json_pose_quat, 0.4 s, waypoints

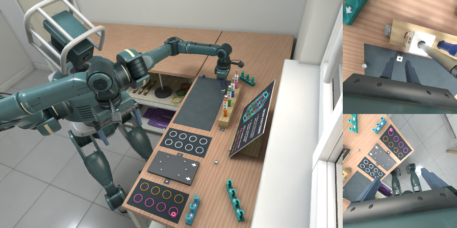R 416 -18 1100, 0 0 -100, 0 -100 0, 110. L 216 626 810, 0 0 -100, 50 -86 0, 30. Base. Camera 955 -133 1638, -63 35 -69, 59 80 -13
{"right": {"position": [0.416, -0.018, 1.100], "rotation": [0.000, -1.000, 0.000, 0.000], "gripper": 0.110}, "left": {"position": [0.216, 0.626, 0.810], "rotation": [0.000, 0.965, 0.261, 0.001], "gripper": 0.030}, "base": [0.000, 0.000, 0.000]}

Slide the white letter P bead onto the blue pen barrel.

{"right": {"position": [0.416, -0.017, 1.100]}, "left": {"position": [0.216, 0.626, 0.780], "rotation": [0.000, 0.962, 0.271, 0.000]}}
